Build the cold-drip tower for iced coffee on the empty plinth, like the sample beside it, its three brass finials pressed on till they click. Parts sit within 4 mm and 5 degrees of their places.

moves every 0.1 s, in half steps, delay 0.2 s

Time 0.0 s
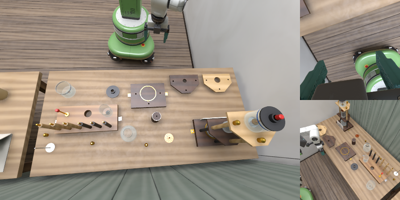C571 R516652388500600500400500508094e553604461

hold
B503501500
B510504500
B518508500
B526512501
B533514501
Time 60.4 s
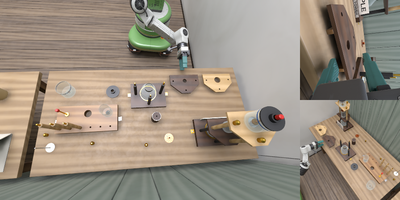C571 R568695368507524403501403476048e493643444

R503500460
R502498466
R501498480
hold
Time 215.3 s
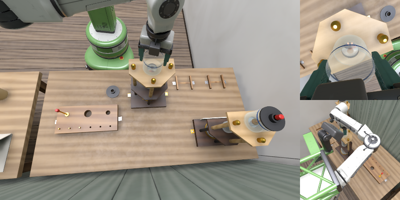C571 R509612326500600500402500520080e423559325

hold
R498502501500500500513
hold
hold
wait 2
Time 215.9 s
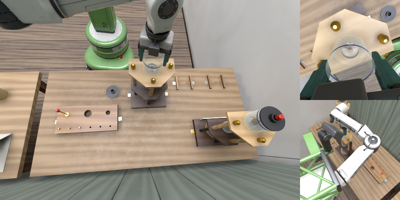C571 R509612326500600500402500520080e423559325

hold
hold
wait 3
R500472500e502478503
R498446501500500500460e503466505
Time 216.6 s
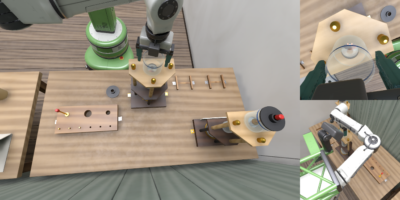C571 R509612326500600500402500520093e423559325

R486428497500500500460e493460504
R470430491500500500460e475460502
R438452481e442474495
R411486472500500500460e412494490
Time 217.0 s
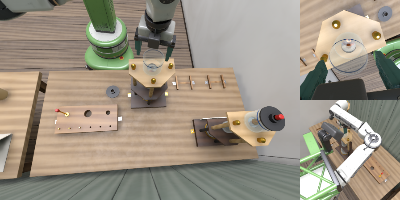C571 R507601326500600500402500520087e422553326

R396518468501500502460e398512490
R396536468e396522494
R399546470
R399552470
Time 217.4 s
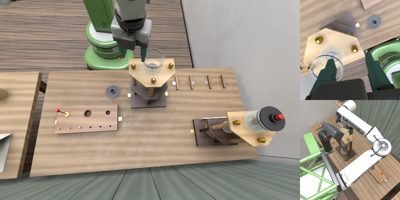C571 R489600320500600500402500520051e406551324

R402556470
R402560470
R405562471500500500500e410536520
R406562473e414532525
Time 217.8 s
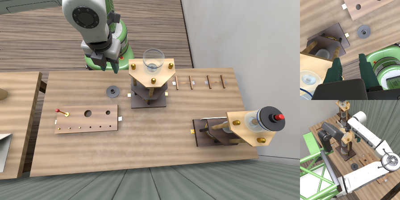C571 R468611314500600500402500520034e385558325

R406564473
R408566472
R408566472
R408566472e436536537
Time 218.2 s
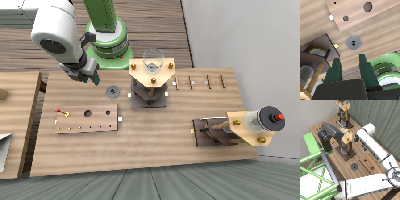C571 R448625308500600500402500520034e367567330

R411568472e437534539
R411568472e441532541
R411570472
R411566472
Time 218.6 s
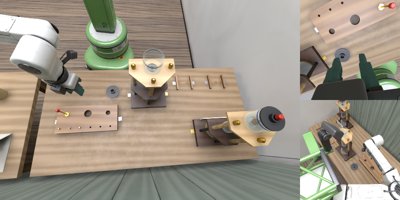C571 R429639302500600500402500520034e352575338

R412572474
R412572474e465532537
R412570474e470526534
R417568475e475524531
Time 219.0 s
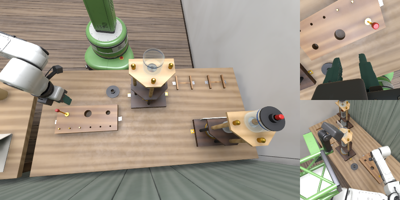C571 R410654296500600500402500520034e342583346

R432556480
R451542487
R473520491
hold
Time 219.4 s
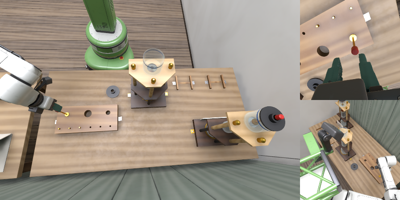C571 R394667291500600500402500520034e337589352

hold
hold
R501500502
hold
R501500502
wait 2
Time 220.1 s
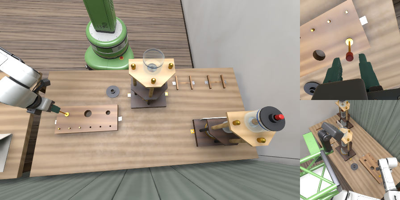C571 R392669291500600500402500520034e337590354

R503522501
R504542502500500500466
R503550501
R500542500
R500526500
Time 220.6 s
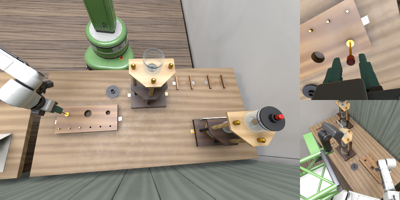C571 R392675291500600500402500520034e338593354

hold
hold
hold
hold
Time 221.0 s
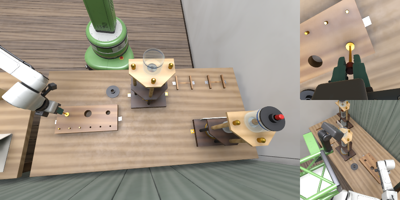C571 R392679291500600500402500520015e339597354

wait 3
R497498499
hold
R500498500
hold
hold
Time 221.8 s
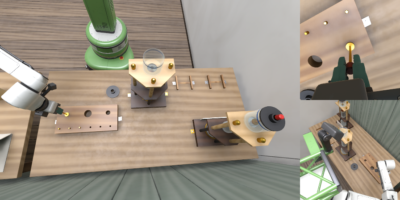C571 R392679291500600500402500520015e339597354

R500476500e494482499
R501454502e491466497
R509440503
R520436506
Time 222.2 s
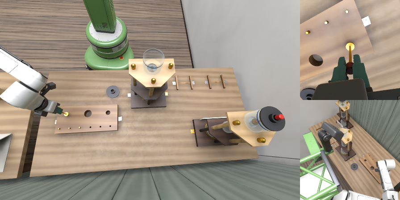C571 R392676291500600500402500520015e338595354

R541426512
R560416519
R572412523e516456473
R576412525e523452469
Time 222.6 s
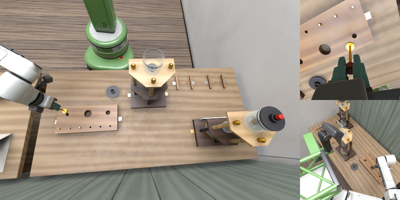C571 R400660293500600500402500520015e338586351

R577414524e527456468
R577416524e532458468
R577418524e537456464
R577418524e542452466
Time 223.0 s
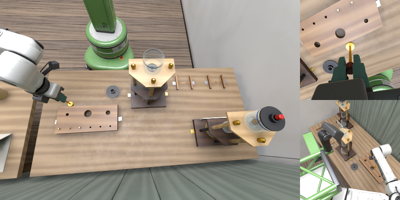C571 R414644298500600500402500520015e342579346

R578418525
R579416523
R580422524
R580418524e561446470
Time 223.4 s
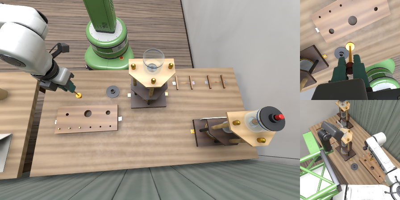C571 R431626303500600500402500520015e351569339

R581420526
R581422526
R583422525
R584424527
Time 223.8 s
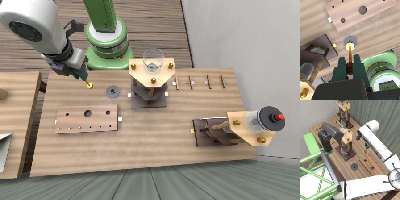C571 R448610308500600500402500520015e363559332

R584424527
R584424527e578446492
R587426527
R588428529
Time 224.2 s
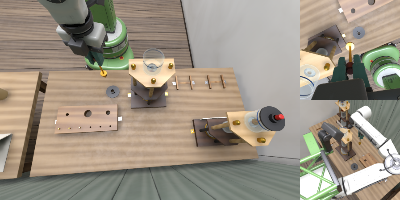C571 R465594313500600500402500520015e379549328

R589432528
R591434527
R595442529
R596450531e597468521
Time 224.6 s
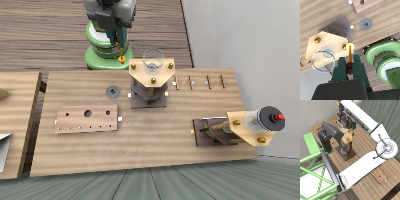C571 R484579319500600500402500520015e398539328

R591472530e590478521
R580498524e575496516
R553524516
R527538509
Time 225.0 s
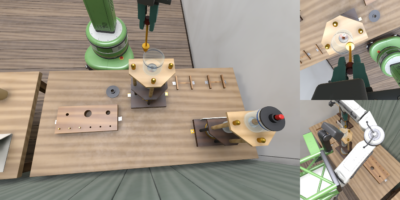C571 R503571325499600500402499520015e418533331

R508528505
R501512502
hold
hold
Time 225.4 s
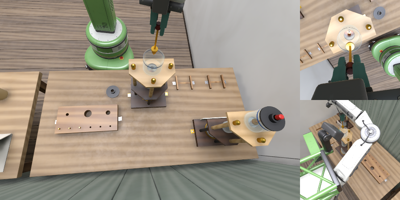C571 R509577327500600500402500520015e425536332

hold
R501510502
R503520501
R503530501
R501534502
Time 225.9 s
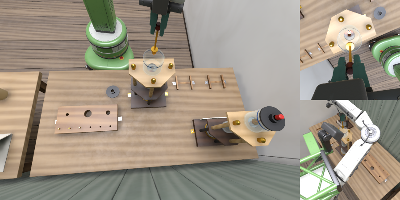C571 R509577327500600500402500520015e425537331

R498546501
R500560500e491526489
R500564500
R500560500
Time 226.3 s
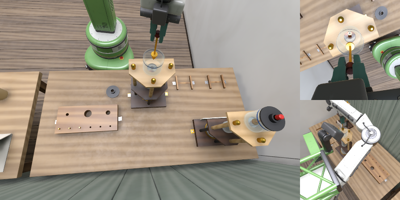C571 R509585327500600500402500520015e424541330

R498550501
R498538501
R500532500
R500530500
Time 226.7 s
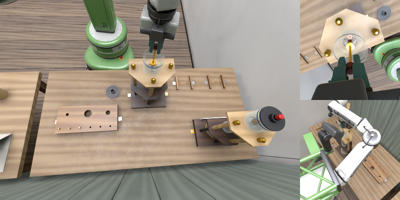C571 R509598327500600500402500520015e424547328

R500520500
hold
hold
R501500502500500500513
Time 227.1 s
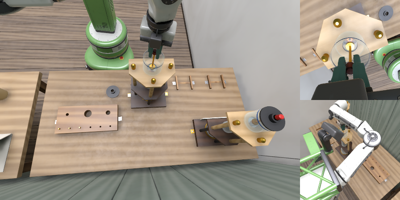C571 R509604327500600500402500520015e423551327

hold
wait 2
R498498501
hold
hold
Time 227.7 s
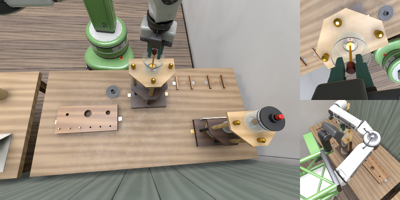C571 R509604327500600500402500520027e423551327

hold
R500500500
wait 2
R500474500e500480504
R497448499500500500522e498466508
R487434501
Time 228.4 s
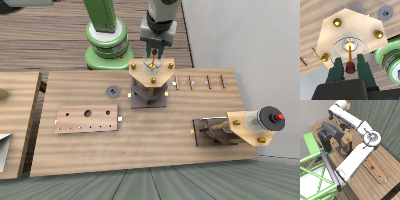C571 R509604327500600500402500520028e423551327

R468440502
R434466505
R406498506e405492490
R393530505e393508489
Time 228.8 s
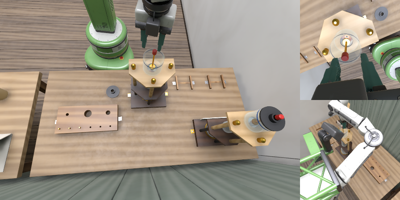C571 R504591327500600500402500520045e421544328

R399552506e396524491
R408572505e406538494
R417582504e415544498
R427590505e426548500
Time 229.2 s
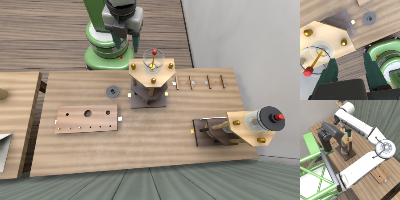C571 R483599328500600500402500520050e400545326

R434596505
R441602505
R450604504
R456608502
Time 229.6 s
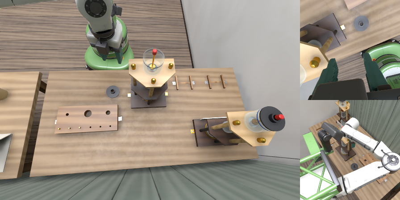C571 R468618329500600500402500520050e384555326

R461610502e467562507
R466612503
R471612502
R477614501e486570511
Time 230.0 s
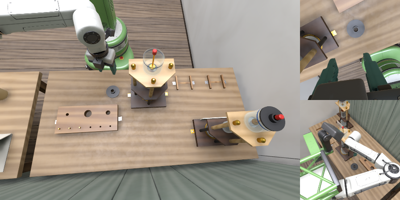C571 R459641329500600500402500520050e375570327

R481614500e492568513
R484616501e493568514
R487616501e498570516
R491614501e505568516
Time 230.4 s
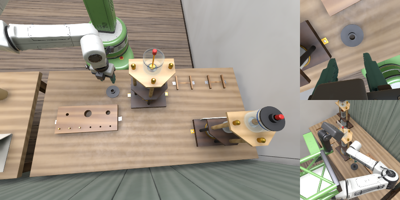C571 R454666330500600500402500520050e371584329

R496610500e509568518
R497592502e510554515
R498566501e508538512
R500534500e504520507
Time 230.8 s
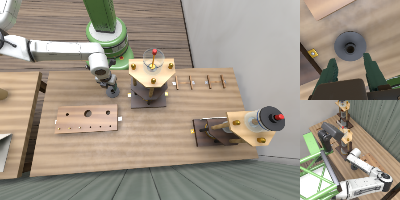C571 R453690330500600501402500520050e372599333

hold
hold
hold
R500514500
R500530500500500500460
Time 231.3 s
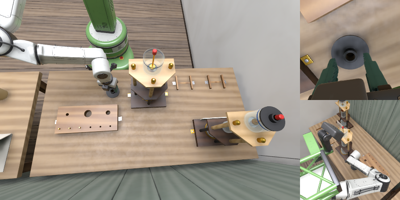C571 R453696330500600500402500520050e374604334

R498536501500500500460
R498530501499500498460
R500518500499500498460
R500504500500500500463
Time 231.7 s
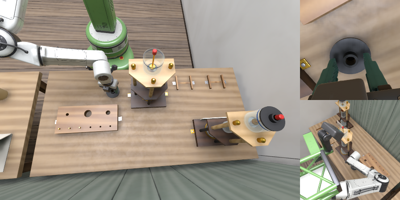C571 R453701330500600500402500520046e374607335

R500498500
hold
hold
R500474500e497482492
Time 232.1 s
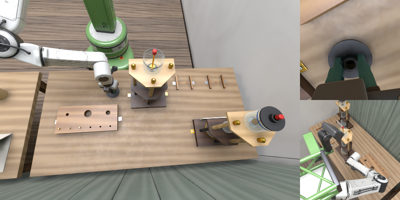C571 R452703330500600500402500520029e375609336

R500446500e491464487
R500414500e485448484
R501394502e484438482
R503384501e484432482
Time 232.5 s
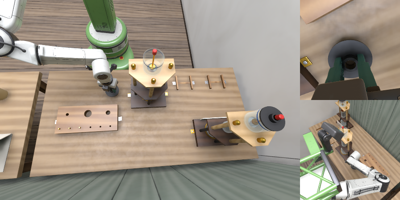C571 R453696330500600500402500520029e374605335

R506384501e489432483
R509384499e496428483
R512382500e502426484
R516384499e506432487
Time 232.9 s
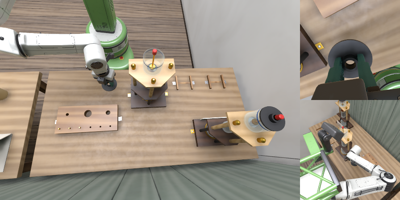C571 R453672330501600500402501520029e370592331

R522386500e511434488
R524386501e518428488
R528386499
R532388498
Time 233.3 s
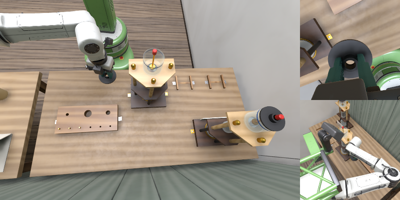C571 R457647330500600500402500520029e371577328

R537388498
R544392498e543434493
R548394497e552432495
R556398497e556436497
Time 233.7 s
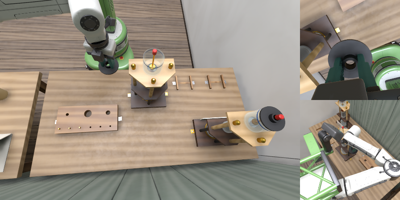C571 R465621329500600500402500520029e379559326

R560402497e564444499
R569408496e572448501
R578414495
R588424496
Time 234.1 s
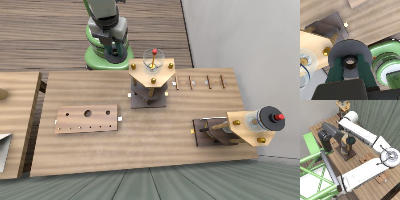C571 R476603329500600500402500520029e388550326

R595436496
R602458496
R599482495
R573510495e571502511
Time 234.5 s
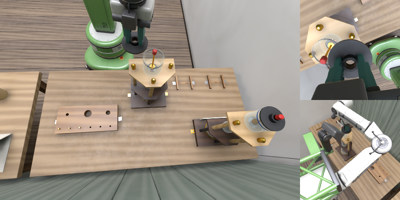C571 R495588328500600501402500520029e407541327

R541528497
R515524497
R504512500
hold
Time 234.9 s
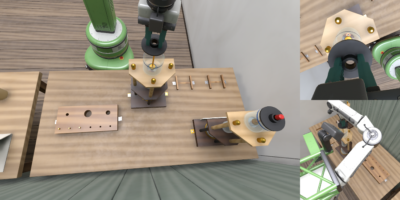C571 R508590327500600500402500520029e423542329

hold
hold
R501512502
R503526501
R503542501
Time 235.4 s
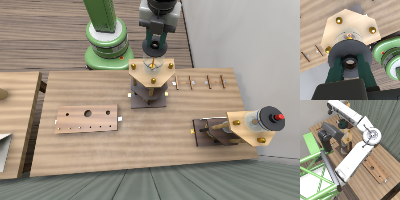C571 R509591327500600500402500520029e423543329

R500550500
R500550500
R500540500
R498524501
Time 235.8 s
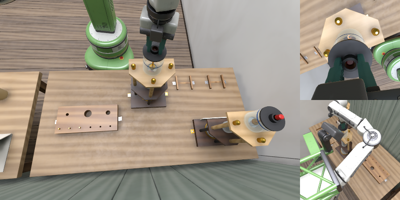C571 R509599327500600500402500520029e423547327

hold
R500500500
hold
hold
